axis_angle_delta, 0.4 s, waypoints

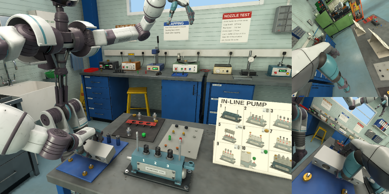R 368 -256 55, 0 42 -91, 6 91 42, 53, tips 22 22 152, 34 95 155, 9 96 154. L 636 370 637, -1 0 -100, -96 -27 1, 119, tips 21 14 152, 30 -130 154, 6 -130 154. Base. Camera 873 -817 540, -36 88 -32, 93 37 -3

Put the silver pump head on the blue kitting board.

right position: -0.1 0.0 -0.3; rotation: 0.75 -0.66 0.00 0.5; gripper: 3.8; thumb: 0.2 3.0 -0.7; index: -0.1 -1.6 -0.3; middle: -0.1 -1.8 -0.5
left position: -0.1 0.1 0.0
base: 0.0 0.0 0.0
